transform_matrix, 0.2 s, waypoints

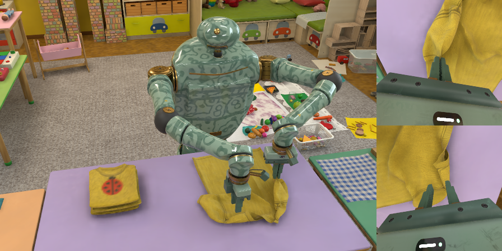R 653 -79 804, 0 0 -100, 100 0 0, 30. L 554 117 812, 0 -1 -100, -22 -98 1, 3. Base. Camera 1423 -425 1683, -81 19 -55, 23 97 -1
right matrix: 0.004 1.000 0.000 0.653 1.000 -0.004 0.004 -0.079 0.004 0.000 -1.000 0.804; gripper: 0.030
left matrix: 0.976 -0.220 0.001 0.554 -0.219 -0.976 -0.009 0.117 0.002 0.009 -1.000 0.812; gripper: 0.003
base: 0.000 0.000 0.000

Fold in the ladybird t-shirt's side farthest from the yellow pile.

right matrix: 0.007 1.000 -0.001 0.654 1.000 -0.007 0.005 -0.079 0.005 -0.001 -1.000 0.804
left matrix: 0.955 -0.295 -0.001 0.559 -0.295 -0.955 -0.009 0.128 0.002 0.009 -1.000 0.817; gripper: 0.000
